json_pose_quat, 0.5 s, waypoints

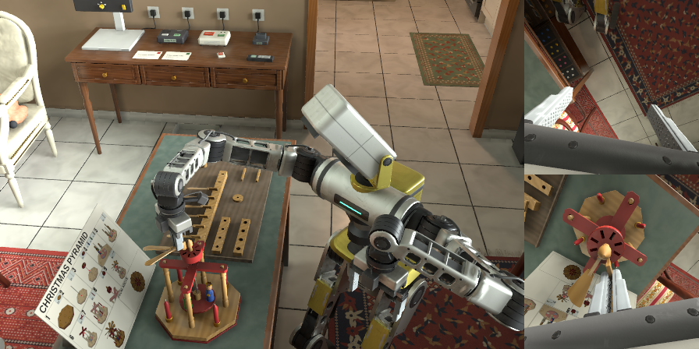R 498 -281 1098, 0 0 -100, 11 99 0, 5. L 311 230 1150, 0 0 -100, 0 100 0, 110. Base. Camera 1022 627 2097, -54 -59 -60, -72 69 -2
{"right": {"position": [0.498, -0.281, 1.098], "rotation": [0.000, -0.053, -0.999, -0.001], "gripper": 0.005}, "left": {"position": [0.311, 0.230, 1.150], "rotation": [0.000, 0.000, 1.000, 0.000], "gripper": 0.110}, "base": [0.000, 0.000, 0.000]}

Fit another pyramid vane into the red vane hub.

{"right": {"position": [0.498, -0.283, 1.077], "rotation": [-0.015, -0.053, -0.998, 0.002], "gripper": 0.000}}
